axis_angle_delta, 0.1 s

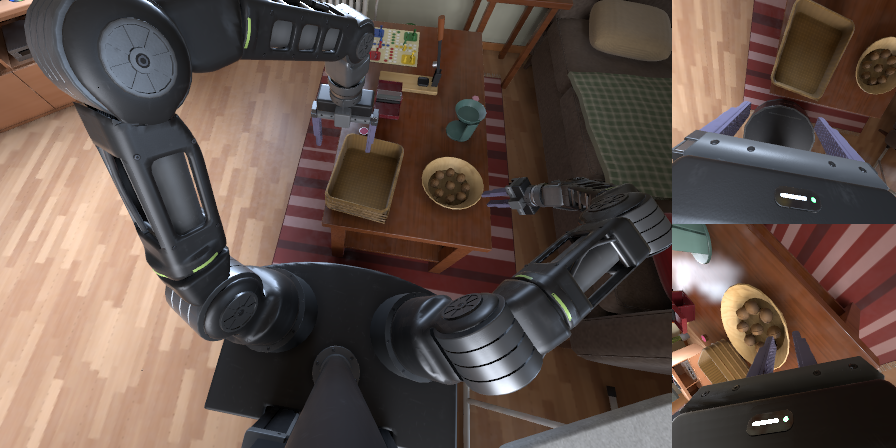R 552 -440 567, 31 44 -84, -49 -68 -54, 30. L 454 65 878, 0 0 -100, 0 -100 0, 110. Camera 1 8 1439, 39 6 -92, 17 -99 0

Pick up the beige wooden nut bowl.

right position: 0.6 0.8 -1.7
left position: 0.0 0.0 0.0; rotation: -0.59 0.81 0.01 0.1
